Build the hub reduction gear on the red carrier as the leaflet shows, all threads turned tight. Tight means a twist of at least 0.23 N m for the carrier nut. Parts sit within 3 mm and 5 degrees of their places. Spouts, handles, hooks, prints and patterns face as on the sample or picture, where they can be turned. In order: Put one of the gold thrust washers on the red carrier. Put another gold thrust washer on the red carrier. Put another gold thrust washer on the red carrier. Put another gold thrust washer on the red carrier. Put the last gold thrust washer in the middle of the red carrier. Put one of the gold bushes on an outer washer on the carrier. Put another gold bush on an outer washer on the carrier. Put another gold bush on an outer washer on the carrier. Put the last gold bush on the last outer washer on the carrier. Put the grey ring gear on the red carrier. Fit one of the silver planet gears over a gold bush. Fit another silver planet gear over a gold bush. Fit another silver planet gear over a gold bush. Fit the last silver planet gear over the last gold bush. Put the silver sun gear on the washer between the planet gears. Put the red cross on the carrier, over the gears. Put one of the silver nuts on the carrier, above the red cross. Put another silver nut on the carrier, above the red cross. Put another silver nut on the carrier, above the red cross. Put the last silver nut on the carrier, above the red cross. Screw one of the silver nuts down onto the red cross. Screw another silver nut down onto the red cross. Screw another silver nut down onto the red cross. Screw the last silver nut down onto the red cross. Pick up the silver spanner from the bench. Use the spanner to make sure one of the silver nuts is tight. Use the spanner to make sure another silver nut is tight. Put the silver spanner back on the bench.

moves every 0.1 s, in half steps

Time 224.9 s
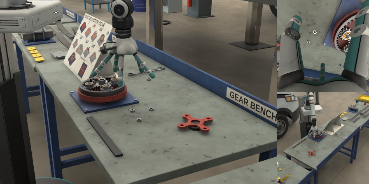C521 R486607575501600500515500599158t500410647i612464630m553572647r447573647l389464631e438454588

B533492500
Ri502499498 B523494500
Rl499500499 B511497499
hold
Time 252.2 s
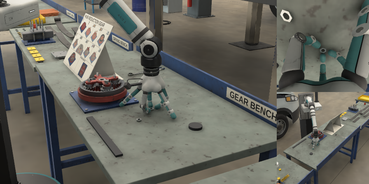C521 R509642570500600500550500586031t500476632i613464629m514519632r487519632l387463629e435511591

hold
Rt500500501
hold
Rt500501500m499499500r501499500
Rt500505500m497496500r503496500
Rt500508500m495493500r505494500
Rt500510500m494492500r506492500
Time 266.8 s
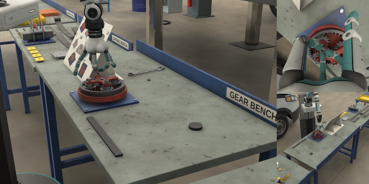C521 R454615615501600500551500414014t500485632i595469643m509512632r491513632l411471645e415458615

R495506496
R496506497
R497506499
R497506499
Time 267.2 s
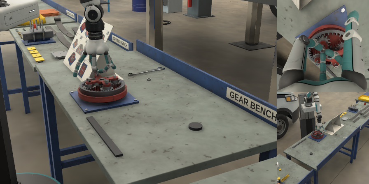C521 R453617614500600500551500414014t500485632i595469643m509512632r491513632l411471645e416460614

R497508499
R499506498
R499504498
R497504499500504500500
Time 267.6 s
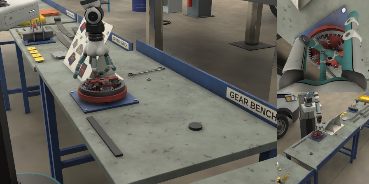C521 R453619614500600500551500414014t500485632i595469643m509512632r491512632l411471645e417461615

R499502498500524500500
R499500498500548500500
R499500498500574500500
R499500498500590500500
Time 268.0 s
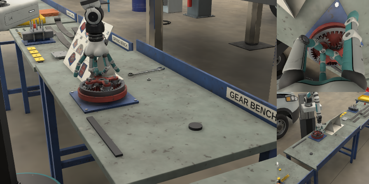C521 R453619614499600500521500402014t500485631i595469643m509512632r491512632l411471645e418461615

R499500498499586498500
R499500498499572498500
R499500498500542500500
hold
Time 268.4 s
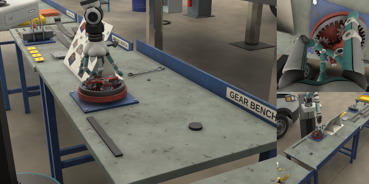C521 R453619614500600500472500404014t500485631i595469643m509512632r491512632l411471645e418461615

Rm496498498
hold
Rt500503498i504499497m497498498r502497498
Rt500501499i501500499m500499499r501499499
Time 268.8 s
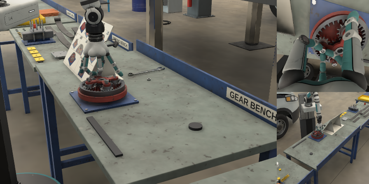C521 R453619614499600500471500404014t500485631i594470644m508512632r491513632l411471645e418461615

Rt500499500i501500500m501500500r500501500
hold
Rt500499500m501501500r500501500
Rt500499500m501501500r499501500
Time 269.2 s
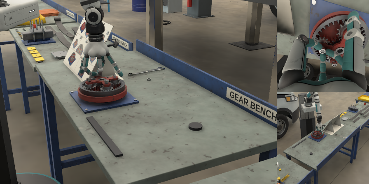C521 R453619614499600500471500404017t500484632i595470643m510513632r490514632l411471645e418461615

R497498499t500496500i504499498m503504500r498503500l496499498
Rt500493500i508497494m504506500r496505500l489497494
Rt500494501i512496491m503505501l484495491
Ri508497494l484495490
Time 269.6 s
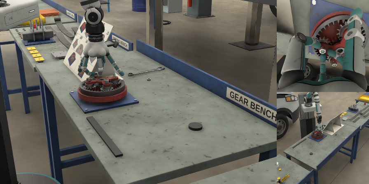C521 R453619614500600500471500404029t500477632i601467639m513518632r487518632l399467639e418461615

R499496498i513496489r499501501l487496490
R502486499i509497492l492497493
R505474502l494498495
R520468507500496500500i506498495
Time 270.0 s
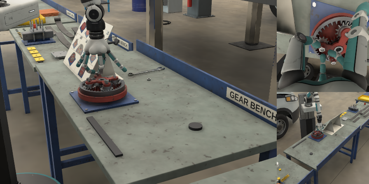C521 R455616615499600500471500404030t500477633i607465634m513518632r486519633l388464630e416459615

R543470515500490500500
R568484524500480500500i505498495
R586502532500474500500
R595514537500468500500i503499497
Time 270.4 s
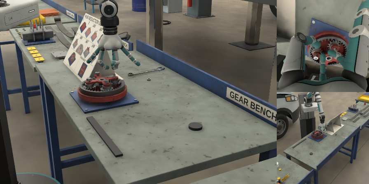C521 R471614621499600500486500401030t500477633i610464632m513518632r486519633l387463629e418462618

R596520538502464499500
R595524539502464499500
R592526543502464499500
R587530550501462497500i503499497
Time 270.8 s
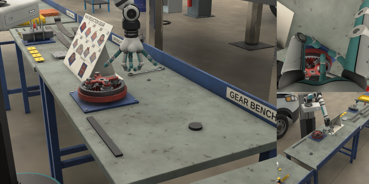C521 R492620630499600500514500401030t500477633i611464631m513518632r486519633l387463629e427476623

R578532555501464497500
R563532561501468497500
R547534565502470499500
R532538571500472500500
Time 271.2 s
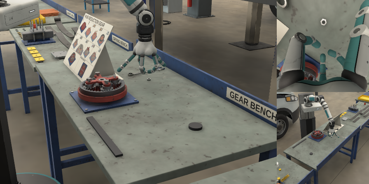C521 R505628643499600500538501407030t500477633i612464630m513518632r486519633l387463629e433491629

R523540572499476498500
R515542560501482497500
R509540545502488499500
R505532525502494499500
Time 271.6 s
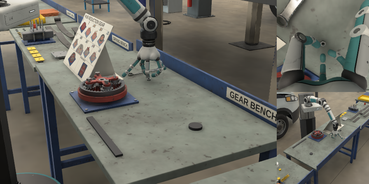C521 R509637656499600500549500413030t500477633i612464630m513518632r486519633l387463629e435504637

R501522511
hold
R497500499
hold
hold
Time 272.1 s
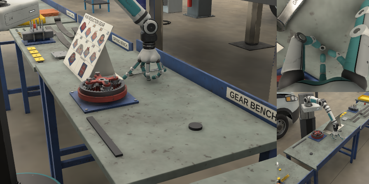C521 R509639657500600500549500413030t500477633i612464630m513518632r486519633l387463629e436508638

R497504499
R497510499
R497512499501500497500
R497510499
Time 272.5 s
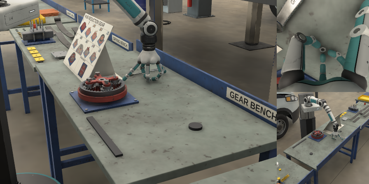C521 R509641657500600500549500413030t500477633i612464630m513518632r486519633l387463629e436509638

hold
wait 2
Rt500502500i501500499m499499500r501499500
Rt500505500m497496500r503496500
Rt500508500m495493500r505493500
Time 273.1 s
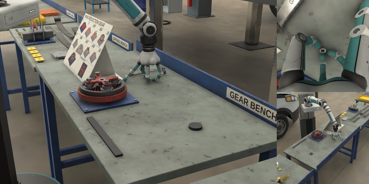C521 R509642657501600500549500413027t500479632i611464631m513517632r487518632l387463629e436509638

Rt500507500m497496500r506492500
Rm497496500r503496500
Rt500501500r500499500
Rt500502498m499498498r500499498
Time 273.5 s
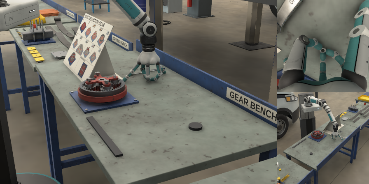C521 R509642657501600500549500413015t500484633i611464631m509513633r491513633l387463629e436509638

Rt500504497i499500501m498497497r502497497l503501503
Rt500505496i495501504m497496496r503496496l507502506
R498488496t500503498i493502506m498498498r502498498l507502506
R495474496i493502505l507502506
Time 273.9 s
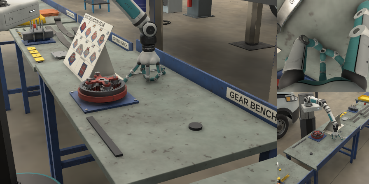C521 R509641657501600500549500413014t500485632i607465635m509512632r491512632l392465634e436509638

R493458492500506500500i494502505l506502505
R487448484500512500500l506502505
R476438470500520500500i495502503l504501503
R467438457500528500500i498501501
